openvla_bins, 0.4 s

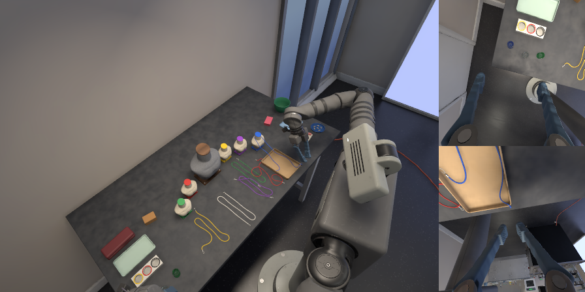R 450 61 1315, 39 81 43, 70 -57 44, 22. L -196 523 800, -7 58 81, 62 -61 49, 124. Camera 1999, -7 -66 -75

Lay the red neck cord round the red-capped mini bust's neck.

115 134 124 130 123 134 45 128 128 128 128 128 128 255
